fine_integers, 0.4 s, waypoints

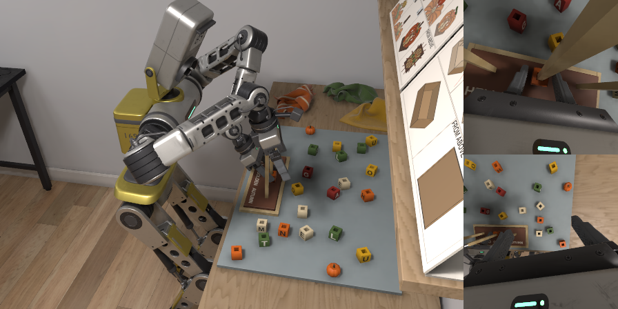R 440 -255 301, 37 8 -93, 21 -98 0, 110. L 376 -10 62, 64 0 -77, -1 -100 0, 47. Base. Camera 538 -1213 1027, -19 78 -59, 98 21 -4
43978,-25532,30148,-30302,-3170,-5871,11000,37580,-987,6165,29518,-76,10699,4684,0,0,0

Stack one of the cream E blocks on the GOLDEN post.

45068,-25374,27040,-29599,-4646,-6542,7632,37569,-981,10292,29524,-79,10691,4684,-13,0,-1
